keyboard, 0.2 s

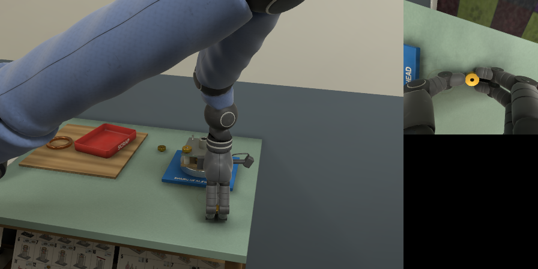R 56 618 853, 0 100 -2, 2 -2 -100, 16, tips 0 -21 158, 15 18 160, -15 18 160. Base. Camera 620, 2 43 90, 100 -4 0

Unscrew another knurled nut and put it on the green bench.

> z6 thumb 0 -3 0 index 0 3 0 middle 0 3 0
